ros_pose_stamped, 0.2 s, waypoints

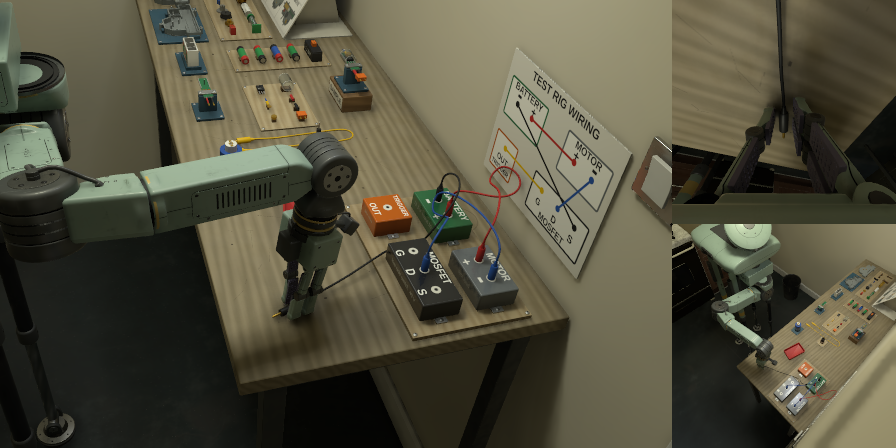R 591 -334 22, -13 -5 -99, 34 -94 0, 21. Base. Camera 357 -1057 811, 28 72 -64, 95 -29 9
pose: {position: {x: 0.5908, y: -0.3339, z: 0.0221}, orientation: {x: 0.983, y: 0.170, z: -0.067, w: 0.013}}
gripper: {position: 0.0214}
base: {forward: 0.0000, left: 0.0000, turn_left: 0.000}

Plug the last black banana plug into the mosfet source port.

pose: {position: {x: 0.5906, y: -0.3340, z: 0.0206}, orientation: {x: 0.983, y: 0.170, z: -0.066, w: 0.013}}
base: {forward: -0.0001, left: 0.0000, turn_left: 0.000}
